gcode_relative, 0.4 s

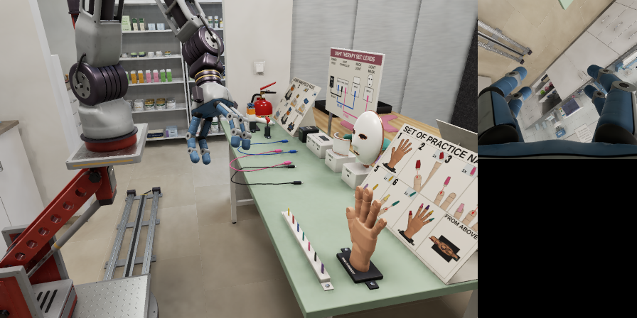R 499 -412 335, 3 -63 -78, 71 -53 46, 92, tips 18 -54 147, 18 54 147, -18 54 147, -18 -54 147. Base. Camera 427 -1014 577, 17 90 -40, 98 -20 -3

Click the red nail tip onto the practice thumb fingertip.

G91 G1 X34.9 Y25.0 Z-29.3 A1.2 B7.1 C14.1 S92.4
